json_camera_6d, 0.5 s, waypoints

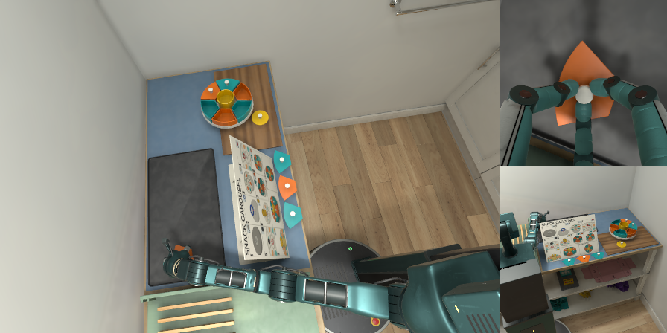R -261 347 1048, -15 12 98, 99 2 15, 15, tips 0 -15 152, 14 8 152, -14 8 152. Base. Camera 1117, -6 -37 -93
{"arm": {"position": [-0.261, 0.347, 1.048], "rotation": [0.002, -0.993, 0.121, 0.988, 0.020, 0.152], "gripper": 0.015, "thumb": [0.000, -0.015, 0.152], "index": [0.014, 0.008, 0.152], "middle": [-0.014, 0.008, 0.152]}, "base": [0.000, 0.000, 0.000]}

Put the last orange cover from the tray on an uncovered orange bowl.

{"arm": {"position": [-0.269, 0.300, 0.928], "rotation": [0.002, -0.993, 0.121, 0.988, 0.021, 0.153], "gripper": 0.000, "thumb": [0.000, -0.007, 0.148], "index": [0.004, 0.003, 0.146], "middle": [-0.004, 0.002, 0.147]}, "base": [0.000, 0.000, 0.000]}
